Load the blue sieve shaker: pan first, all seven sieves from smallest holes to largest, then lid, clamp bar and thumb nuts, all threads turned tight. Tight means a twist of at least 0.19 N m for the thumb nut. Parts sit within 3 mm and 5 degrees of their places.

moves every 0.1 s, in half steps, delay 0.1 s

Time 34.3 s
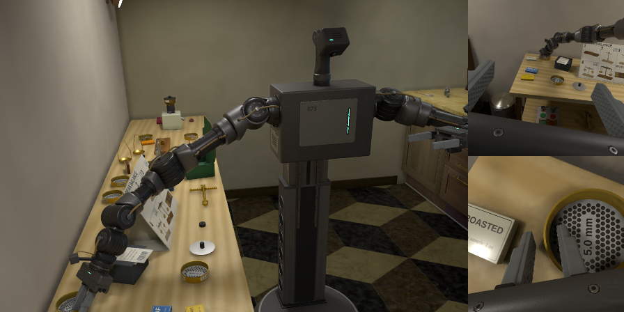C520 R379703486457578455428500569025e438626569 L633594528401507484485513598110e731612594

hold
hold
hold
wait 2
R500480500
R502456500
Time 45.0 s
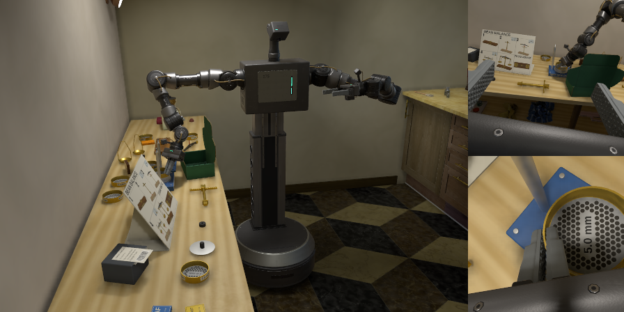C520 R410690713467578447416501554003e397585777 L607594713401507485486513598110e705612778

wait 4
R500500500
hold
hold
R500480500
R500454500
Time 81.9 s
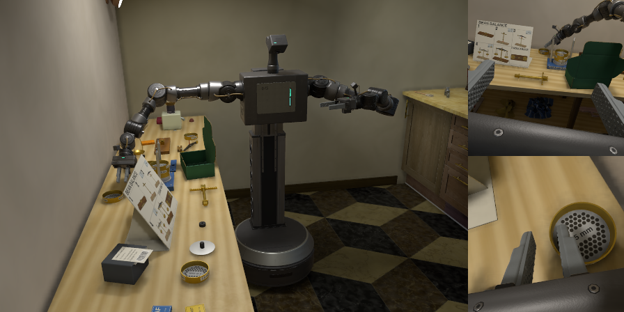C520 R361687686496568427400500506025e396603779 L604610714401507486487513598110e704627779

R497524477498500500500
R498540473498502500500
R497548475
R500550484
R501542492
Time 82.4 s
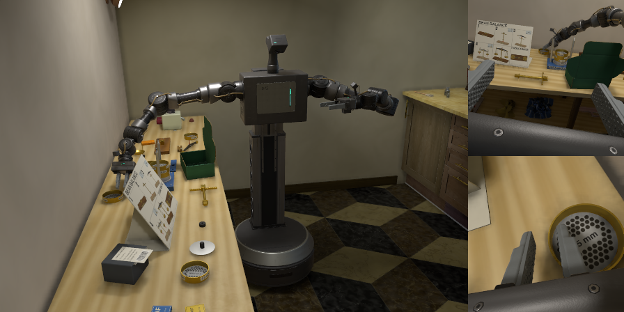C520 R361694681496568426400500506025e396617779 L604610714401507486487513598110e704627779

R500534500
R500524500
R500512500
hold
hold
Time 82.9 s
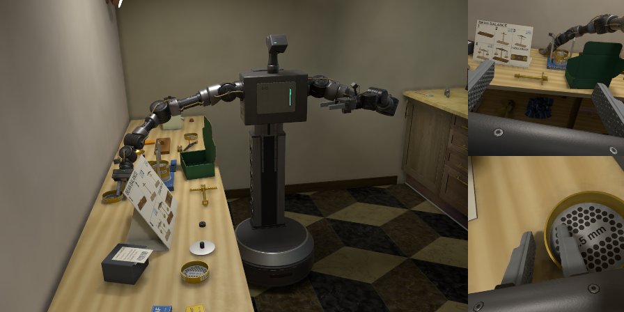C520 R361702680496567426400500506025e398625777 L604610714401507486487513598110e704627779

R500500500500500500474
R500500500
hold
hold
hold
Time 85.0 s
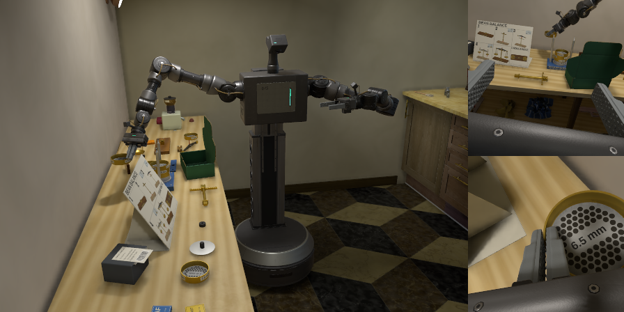C520 R373659690478567429404500529004e403567781 L604610714401507486487513598110e704627779

R506496503
R500500500
hold
hold
R502492500e503490494 L502494500e500494500
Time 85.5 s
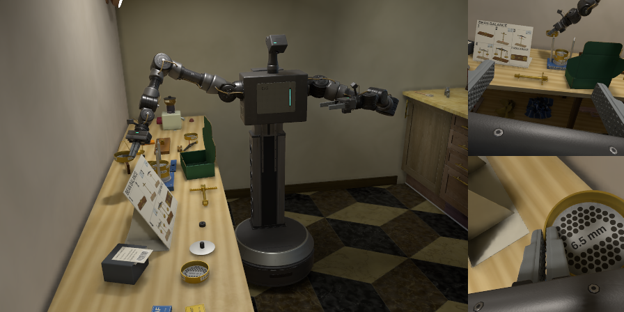C520 R376657691476567430405500532004e404565782 L604610714401507486487513598110e704627779

R502484500e503480494 L502484500e500484500
R500472500e501470496 L500472502e500472500
R500462500e500462500 L500464502e500462500
R500450500e502452502 L500452502e500456500
R500442502e504446503 L502444500e501452496
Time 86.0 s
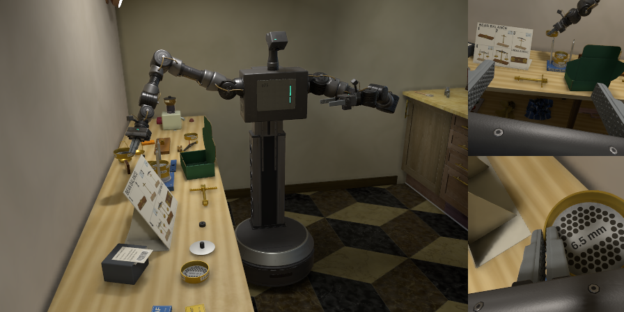C520 R376652691476567430405500532004e405559781 L604605714401507486487513598110e704622779

R500446500e504450503 L502448500e500454498
R500454500e502456500 L502456500e500458498
R500462500e500462500 L500462500e500462500
R500462502e500460500 L498462500e500462500
R500458502e500458500 L500458500e500460500
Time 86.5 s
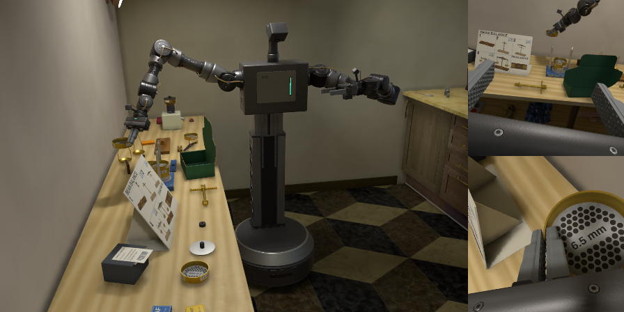C520 R376640691476567430405500532004e405547782 L604592714401507486487513598110e704611778

R500456500e500458500 L500458502e500458500
R502458500e498460500 L502460502e500458502
R502456500e500456500 L502456500e500456500
R500456500e500456500 L500456500e500456500
R500456500e500458500 L500458500e500458500
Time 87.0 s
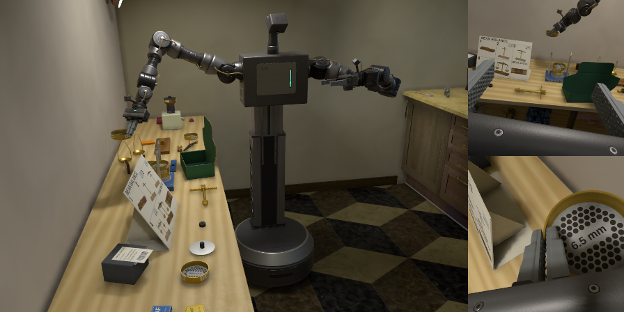C520 R376629691476567430405500532004e405536782 L604581714401507486487513598110e704600778

R500458502e500458500 L500458500e500458500
R500458502e500458500 L502458500e500458500
R500456500e500456500 L502458500e500458500
R500456500e500458500 L500458500e500458500
R500458500e500458500 L500460500e500458500
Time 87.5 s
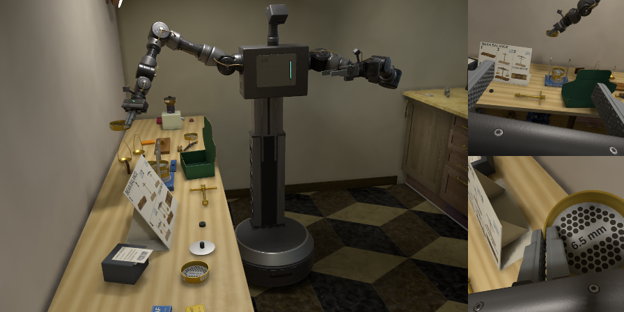C520 R376618691476567430405500532004e405525782 L604571714401507486487513598110e704589778

R500458500e500458500 L500458502e500458500
R502460500e498460498 L500462502e500458502
R502470502e496466497 L500470502e499462504
R502482502e496480497 L502484500e501476504
hold
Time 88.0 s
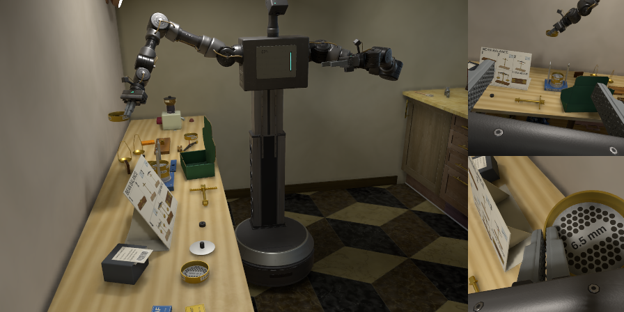C520 R376608691476567430405500532004e405515782 L604561714401507486487513598110e704579779

R500498500
hold
hold
hold
R521510511500502502500
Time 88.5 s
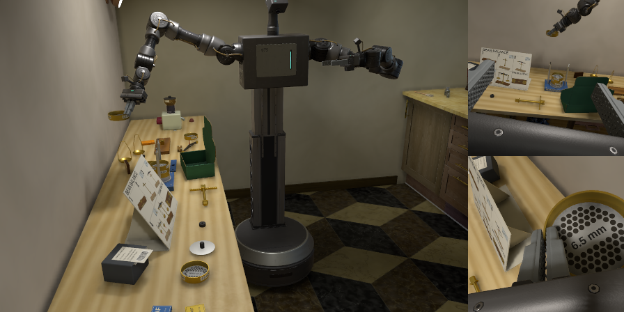C520 R376608691476567430405500532004e404514782 L604560714401507486487513598110e704577779

R541526522500504502500
R564542535500506500500
R575550540500506500500
R583556545502508500500
R583556544502508500500
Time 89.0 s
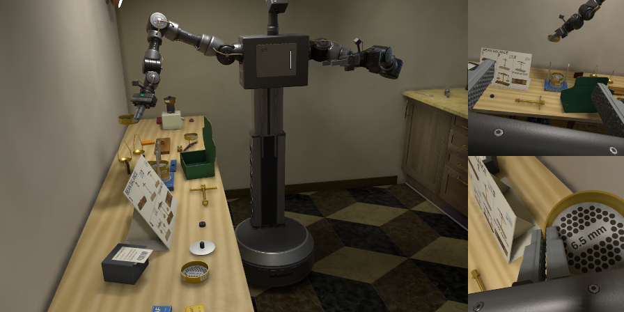C520 R387615697473567431407500536004e403516782 L604560714401507486487513598110e704577779

R585558546500510498500
R585560546500510498500
R583564544500510500500
R579570539500512500500
R572578532500512500500
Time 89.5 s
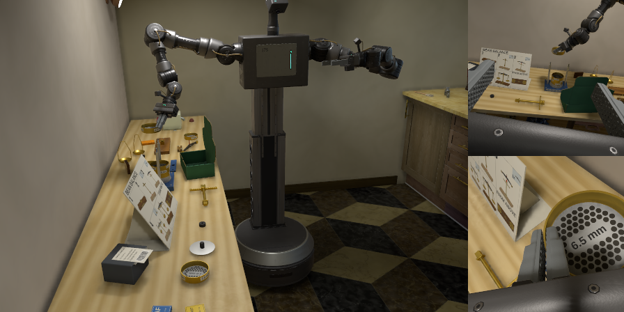C520 R409630709468567433410500543004e399530781 L604560714401507486487513598110e704577779

R564586523500512500500
R553594513500510500500
R537600511500510500500
R499594506500508500500
R466586499500506502500
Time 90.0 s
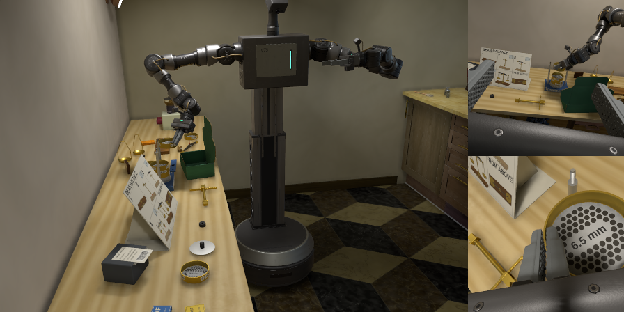C520 R424653714462568437415500552004e396569782 L604560714401507486487513598110e704577779

R442564494
R440548494
R446532495
R462522497
R480510499
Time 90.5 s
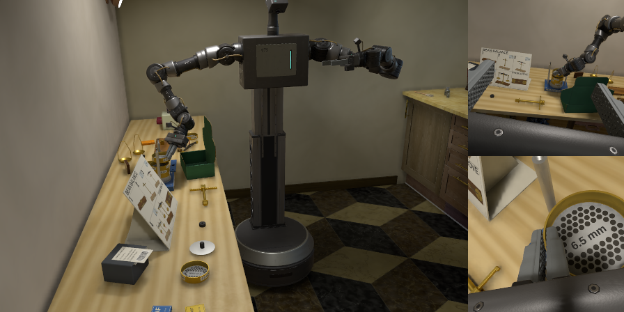C520 R412670713460567438416500555004e397577783 L604560714401507486487513598110e704577779

hold
hold
hold
hold
hold
R502502500498500498500
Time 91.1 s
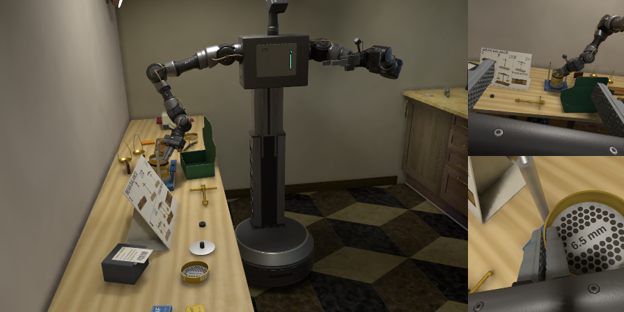C520 R410671713460567438416500555004e397576783 L604560714401507486487513598110e704577779

R502504500497500495500
R502510502
R502512502
R502512502
R500510500
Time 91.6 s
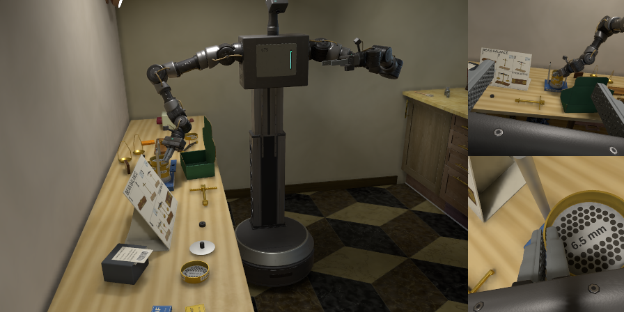C520 R410673713461567437416502555004e398578784 L604560714401507486487513598110e704577779

hold
hold
hold
R500500500500500500522
hold
hold
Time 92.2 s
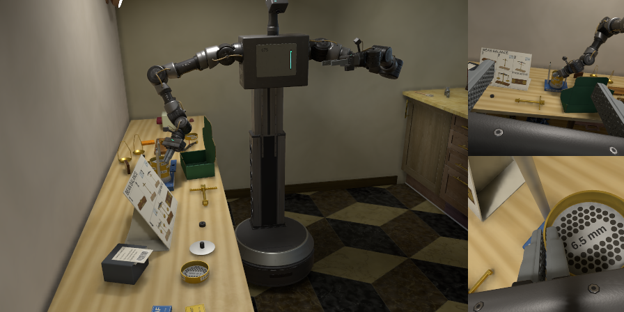C520 R410674713461567437416502555007e398579784 L604560714401507486487513598110e704577779

hold
hold
hold
R500478502
R505458497
R524460469
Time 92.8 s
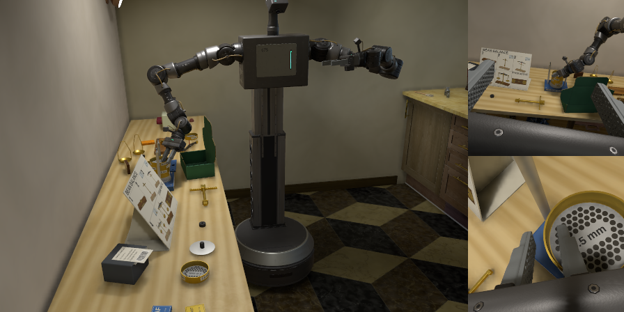C520 R410673713461567437416502555026e398578784 L604560714401507486487513598110e704577779

R547480440502500500500
R561498419
R566514412502500498500
R567524408502500498500
R563526410502500498500
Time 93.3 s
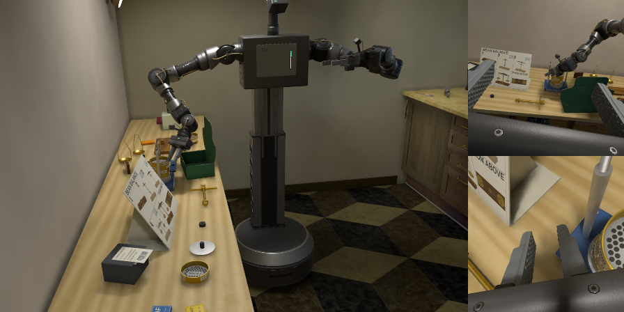C520 R421669698461568438416502555026e401585779 L604560714401507486487513598110e704577779

R562526412502500498500
R560528411502500498500
R560530411
R558530411502500500500
R554528416502500500500
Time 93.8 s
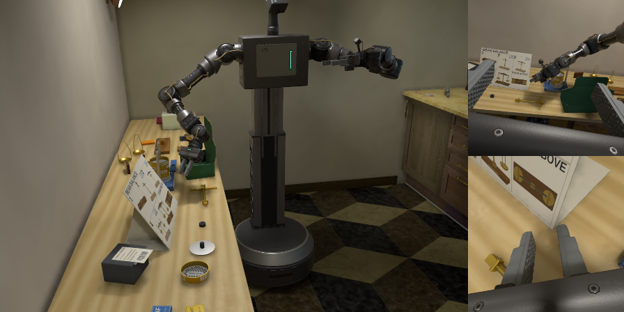C520 R437676675462570439416502555026e416607765 L604560714401507486487513598110e704577779

R546526426502500498500
R536522440
R529516453
R518508474
hold
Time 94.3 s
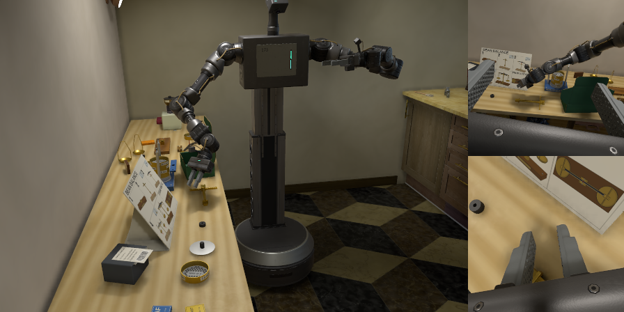C520 R448683657462571441416501555026e431615751 L605560714401507486487513598110e704577779

hold
hold
hold
hold
R498502500
hold
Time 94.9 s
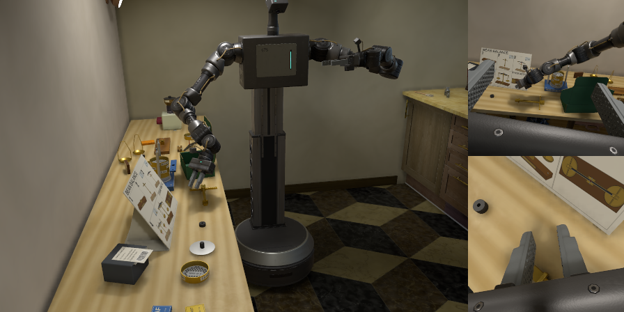C520 R449683656462571440416501555026e433615750 L604560714401507486487513598110e704577779

hold
hold
B502500500
B508500500
B517500500
B526500500
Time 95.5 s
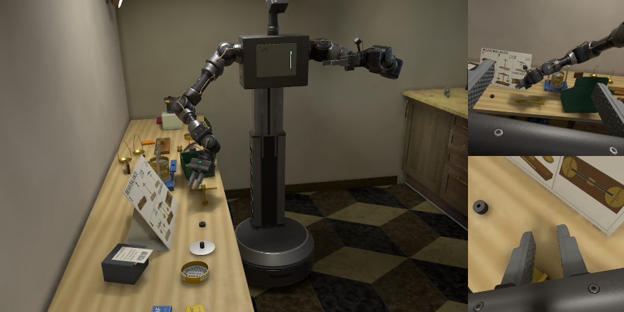C520 R449683655462571440416501555026e433615749 L604560714401507486487513598110e704577778

B534500500
B542500501
B551500501
B557500501
B562500500
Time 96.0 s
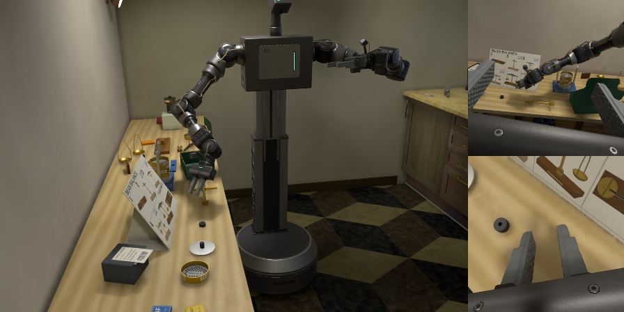C520 R451683636462571440416501555026e435615731 L607560695401507486487513598110e706577759

B566500501
B571500501
B573500501
L500500498 B574500500
B573500500
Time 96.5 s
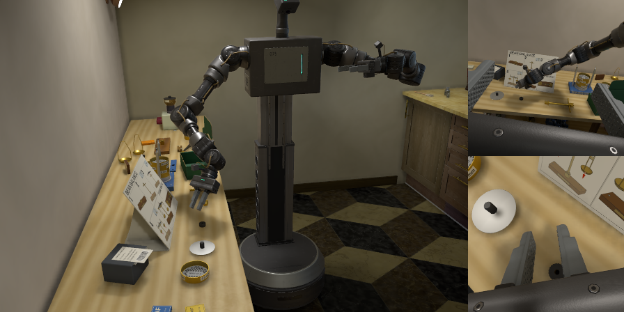C520 R456683601462571440416501555026e439615696 L611560660401507486487513598110e710577725

B572500500
B570500501
B567500501
B564500501
B558500500
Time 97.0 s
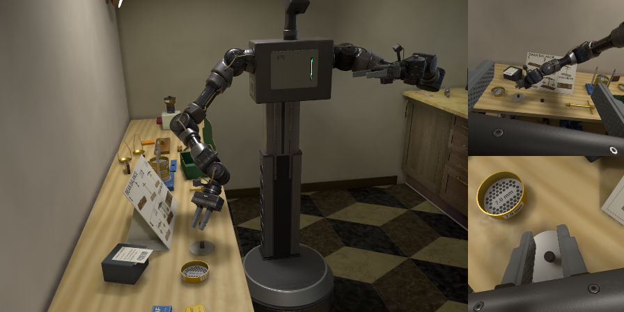C520 R461683565462571440416501554026e444615659 L616560624401507486487513598110e715577689

B551500500
B543500500
B535500500
B528500500
B519500500
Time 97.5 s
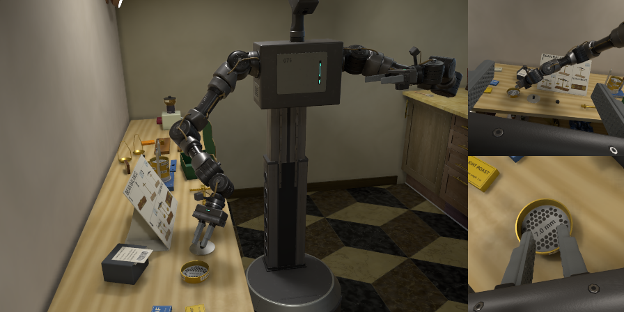C520 R464684539462571440416501554026e447616634 L619560598401507486487513598110e718577664

B509500500
hold
hold
hold
hold
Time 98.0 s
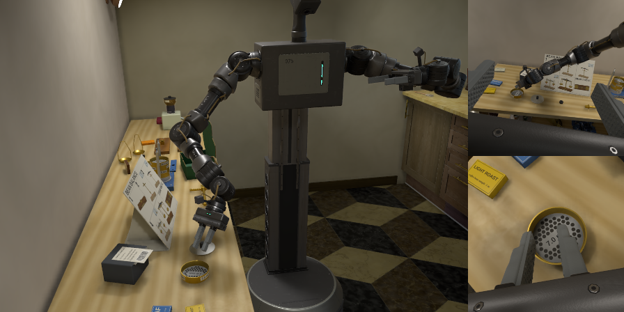C520 R465683535462571440416501554026e448616629 L620560594401507486487513598110e719577659

hold
hold
hold
hold
hold
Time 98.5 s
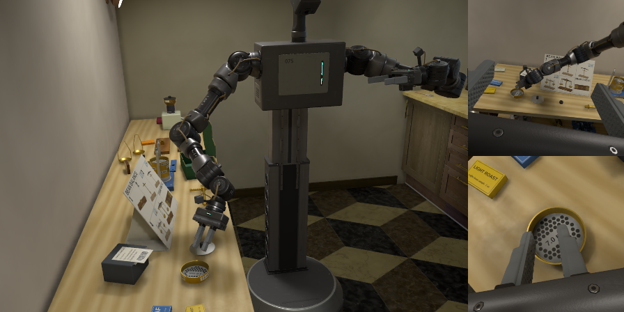C520 R465684534462571440416501554026e448615629 L620560594401507486487513598110e719577659

hold
R510506489502500498500
R519510480504500499500
R528512475506500499500
R530512474506500499500
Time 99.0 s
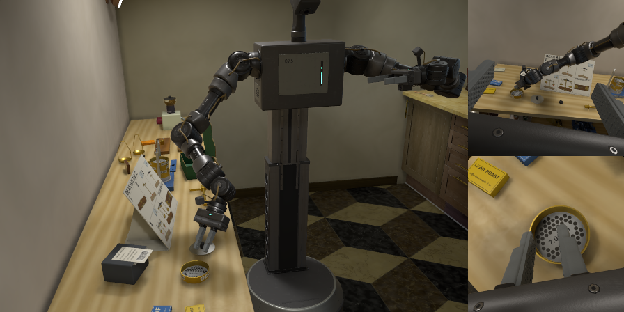C520 R466684533463572441416501554026e450616628 L620560594401507486487513598110e719577659

R525512477506502497500
R519508482
R509506491
hold
hold
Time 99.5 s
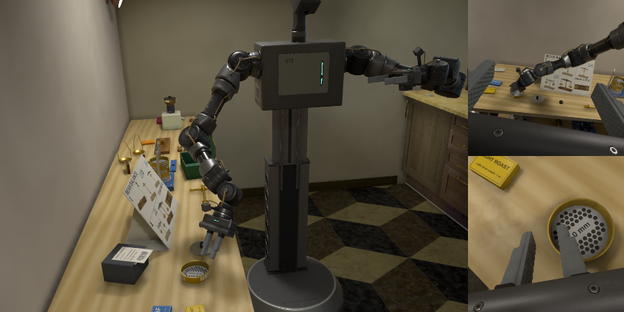C520 R472687528463575445417500555026e458618622 L620560594401507486487513598110e719577659

hold
R493510491
R488524482
R487540478
R487548480
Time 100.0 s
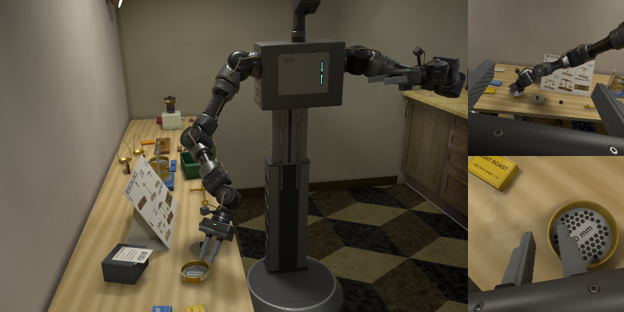C520 R470690525463575445417500555026e460618621 L620560594401507486487513598110e719577659

R492548487
R497540495
R500534502
R500524502
R500512500
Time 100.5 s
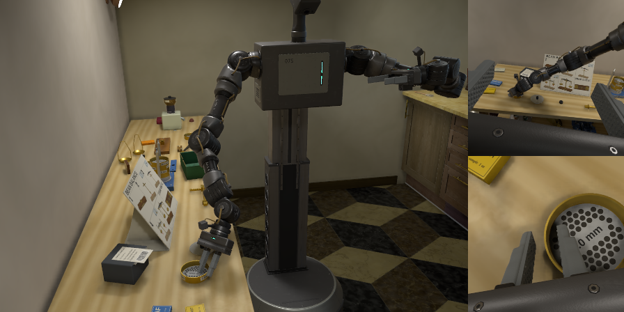C520 R469701523463575445417500555026e468620617 L620560594401507486487513598110e719577659

hold
hold
R500500502500498500474
hold
hold
